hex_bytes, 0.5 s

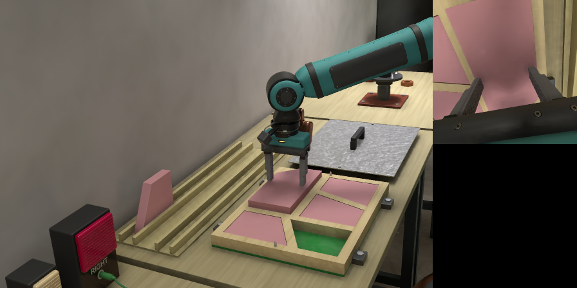R 138 583 1259, 0 100 0, -88 0 48, 76. Base. Camera 646, -2 36 93, 100 6 0

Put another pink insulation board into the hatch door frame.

8028088DF8008008004F2800800800
